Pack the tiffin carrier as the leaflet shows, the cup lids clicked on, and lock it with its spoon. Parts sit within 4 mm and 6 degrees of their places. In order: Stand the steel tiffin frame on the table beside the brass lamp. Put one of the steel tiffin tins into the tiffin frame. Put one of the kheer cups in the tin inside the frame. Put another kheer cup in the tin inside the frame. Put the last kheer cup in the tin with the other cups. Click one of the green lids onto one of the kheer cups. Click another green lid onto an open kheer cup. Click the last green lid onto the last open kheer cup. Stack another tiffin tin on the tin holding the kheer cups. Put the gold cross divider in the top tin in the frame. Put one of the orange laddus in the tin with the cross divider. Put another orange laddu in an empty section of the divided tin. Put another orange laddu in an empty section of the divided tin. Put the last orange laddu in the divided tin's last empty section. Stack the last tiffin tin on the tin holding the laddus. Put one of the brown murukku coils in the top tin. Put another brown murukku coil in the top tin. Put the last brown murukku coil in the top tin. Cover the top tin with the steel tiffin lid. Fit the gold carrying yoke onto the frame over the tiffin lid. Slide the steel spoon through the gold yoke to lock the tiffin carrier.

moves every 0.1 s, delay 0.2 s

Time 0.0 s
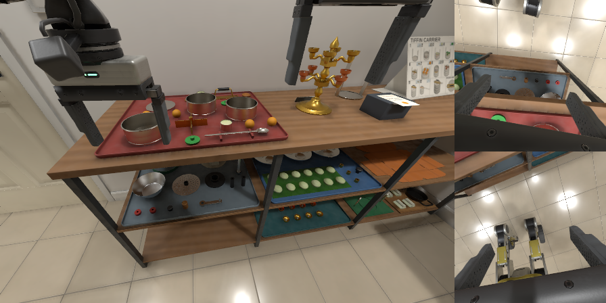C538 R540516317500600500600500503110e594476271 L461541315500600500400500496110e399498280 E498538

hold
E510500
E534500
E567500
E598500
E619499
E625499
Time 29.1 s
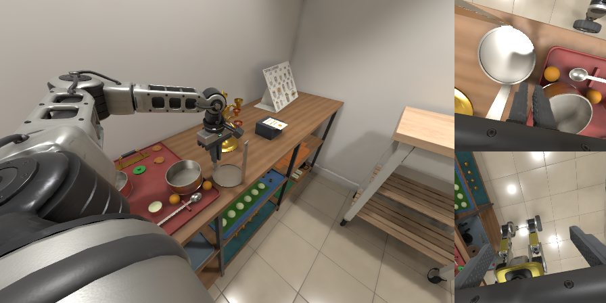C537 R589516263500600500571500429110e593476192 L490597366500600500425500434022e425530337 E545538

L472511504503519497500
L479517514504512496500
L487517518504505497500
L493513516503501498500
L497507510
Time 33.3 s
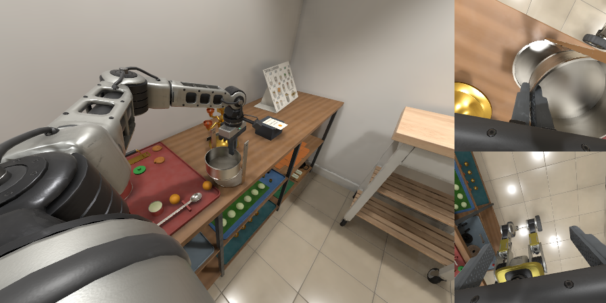C537 R589516263500600500571500429110e593476192 L510600385500600500443500418005e450530347 E545538

L506513509
L502523503
L500528501e507508501
L500529500e507507500
L500523499
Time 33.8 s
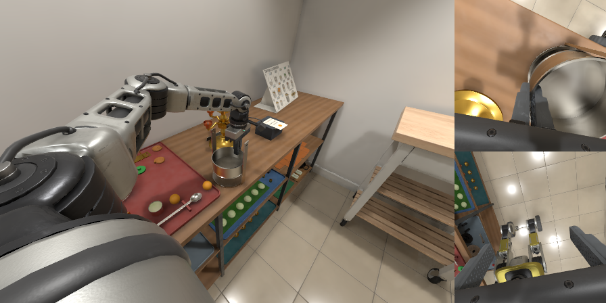C537 R589516263500600500571500429110e593476192 L513609390500600500443500418005e458533349 E545538

L500515499
L499507500
hold
L500500500
hold
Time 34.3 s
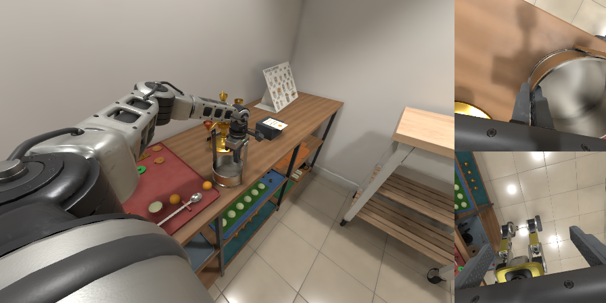C537 R589516263500600500571500429110e593476192 L513617390500600500443500418005e459536349 E545538

L500500500500500500514
hold
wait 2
L500498500
L500489499
L499478496
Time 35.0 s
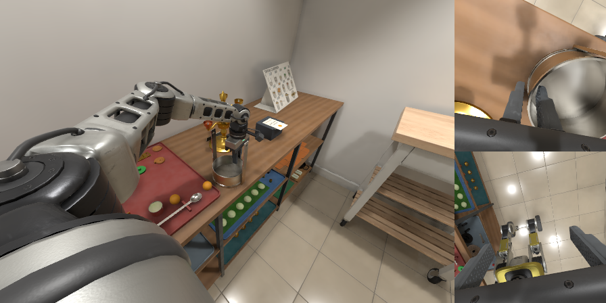C537 R589516263500600500571500429110e593476192 L513617390500600500443500418019e459536349 E545538

L497471484
L493470470
L485474461
L475481456499499499500
L463491458498497498500
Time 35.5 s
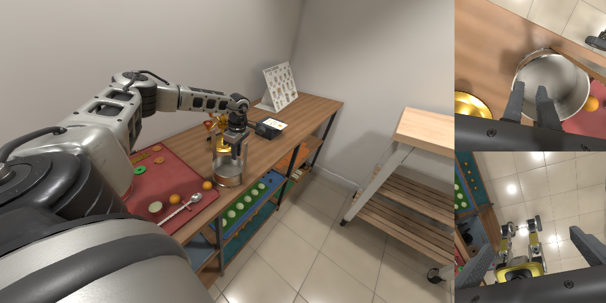C537 R589516263500600500571500429110e593476192 L510603378500600500443501418019e447530347 E545538

L453500463497496497500
L448505467497496497500
L447507469497496497500
L447507469497496497500e448511453
L446507469497496497500e452513447
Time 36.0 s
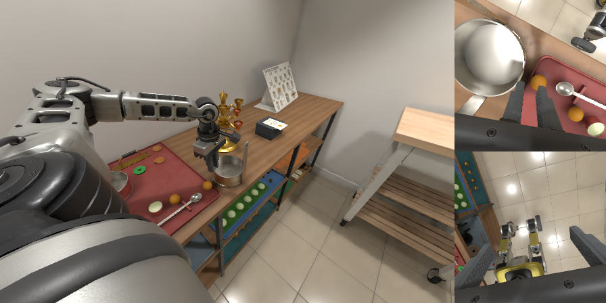C537 R589516263500600500571500429110e593476192 L485602358506600497448501415019e417533331 E545538

L447507469497496497500e458513442
L448507469497496497500
L449507471498497497500
L452506473498497497500
L462505478498497498500e488501452
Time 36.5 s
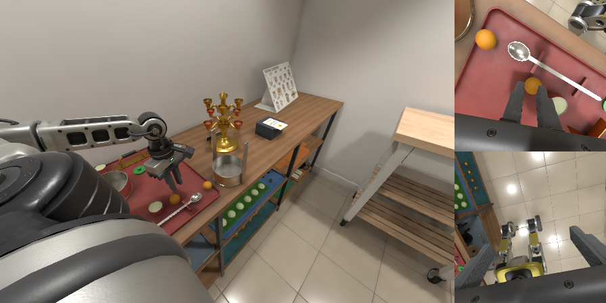C537 R589516263500600500571500429110e593476192 L456606341513599494454501411019e395538298 E545538

L474503485499498499500
L488501493
L496500498
hold
hold
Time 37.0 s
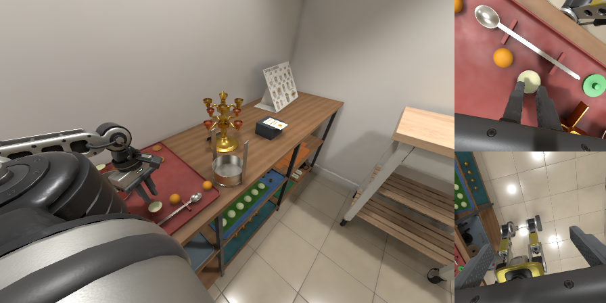C537 R589516263500600500571500429110e593476192 L443606334516599493457500410019e391537283 E545538

L500511501500499500538
L500522501
L500527501e502506508
L500526500e503507509
L500521500500500500500e502505507
L500514500
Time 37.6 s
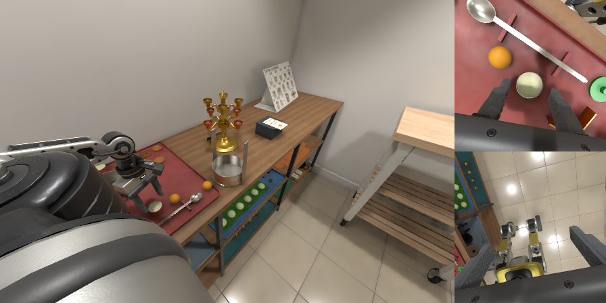C537 R589516263500600500571500429110e593476192 L443616334516598493458500409057e392539286 E545538

L500507500
hold
hold
hold
L500499500500500500484
hold
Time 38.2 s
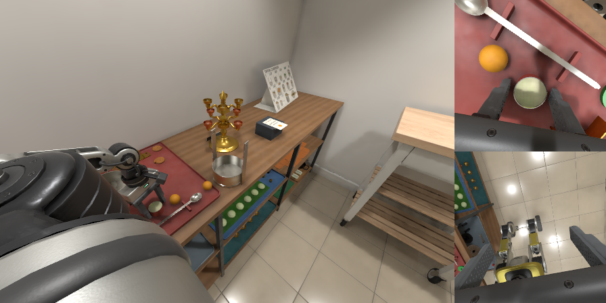C537 R589516263500600500571500429110e593476192 L443622334516598493458500409057e392540287 E545538

L500500500
hold
L500493500
L500480500
L502473501500499500500
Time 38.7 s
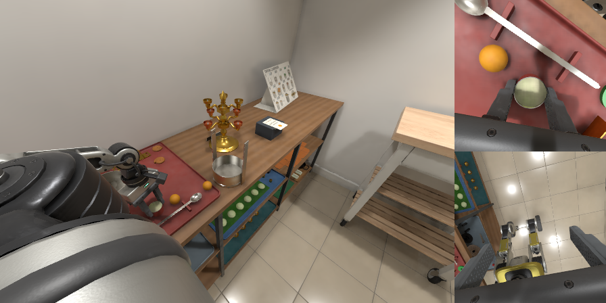C537 R589516263500600500571500429110e593476192 L443620334516598493458500409043e392539287 E545538

L504474502500498500500e499499495
L513479508499491500500e500503505
L527485517499481500500e504505523
L539490525500473500500e509505538
L547493530500467500500
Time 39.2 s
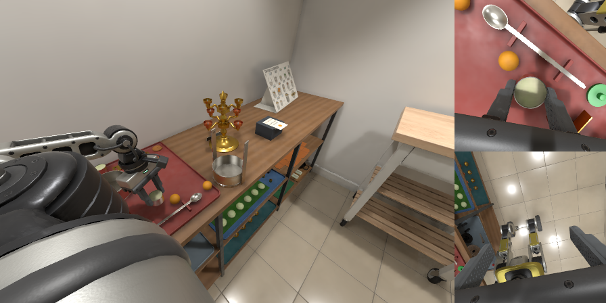C537 R589516263500600500571500429110e593476192 L450608338517598495472499404043e392539290 E545538

L551495532500463500500
L552496532500463500500
L551496532500463500500
L551496532501462500500
L550496533501464499500
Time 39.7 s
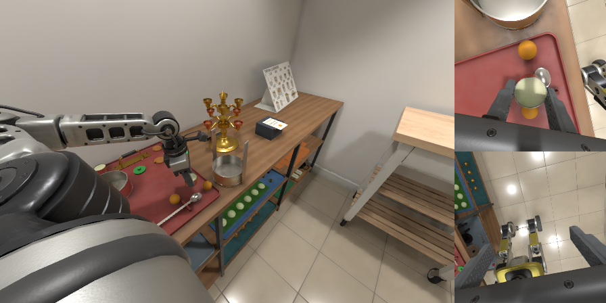C537 R589516263500600500571500429110e593476192 L477605355516599506538499407043e406536320 E545538

L548497535501468499500
L545498537500474500500e552486536
L540500540500483500500e551487529
L531501536501491500500
L521502528
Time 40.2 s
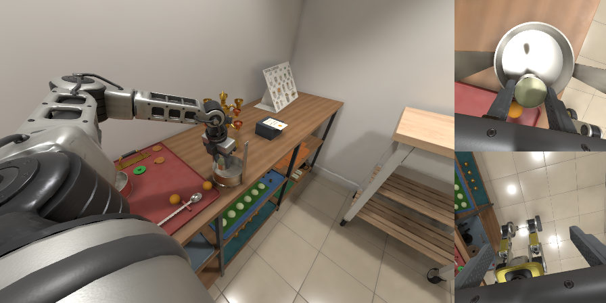C537 R589516263500600500571500429110e593476192 L503604375510599513579500439043e433529342 E545538

L512502518500499499500
hold
hold
hold
hold
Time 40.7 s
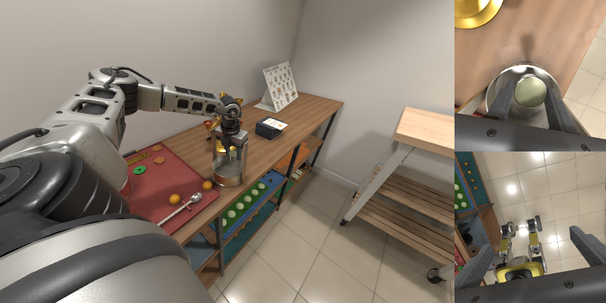C537 R589516263500600500571500429110e593476192 L509605383510599514581500442043e442529345 E545538

L500509501
L500520501501501500500
L499527501
L499529501
L500524500
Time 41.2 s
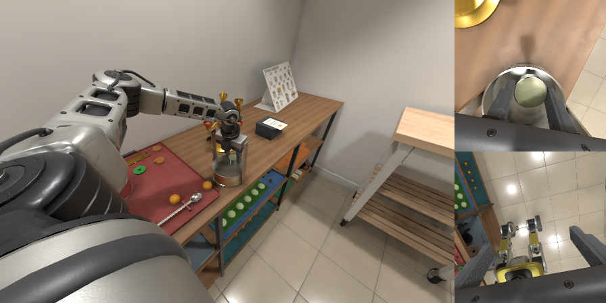C537 R589516263500600500571500429110e593476192 L509612384510598514581500441043e444531346 E545538

L500516499
L499507500
L500502500
hold
hold
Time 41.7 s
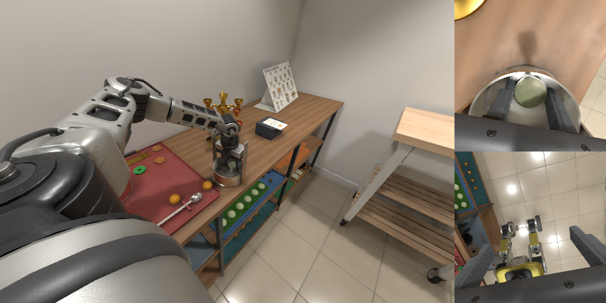C537 R589516263500600500571500429110e593476192 L509620384510598515581500441043e446533347 E545538

L500501500500500501505
hold
hold
hold
L500492500
L501480500
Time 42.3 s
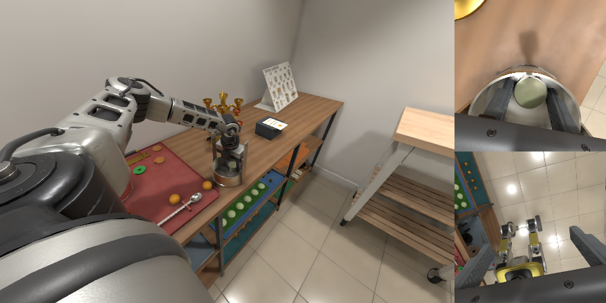C537 R589516263500600500571500429110e593476192 L509620384510598515581501441048e446534347 E545538

L499472498e492489497
L496473495e489488496
L491475487
L483475475
L476476471499501500500
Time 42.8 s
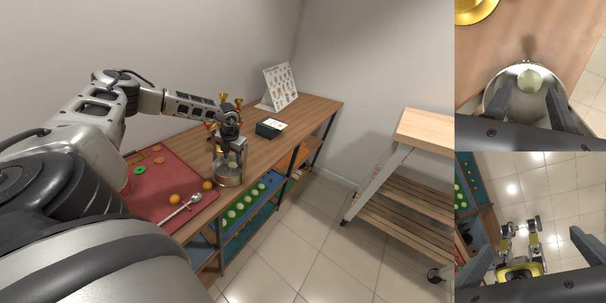C537 R589516262500600500571500429110e593476192 L507607381510598515581501441048e440528345 E545538

L472482474499503500500
L465490483498508501500
L455498494496514503500
L447502500496518504500
L442504502496520505500
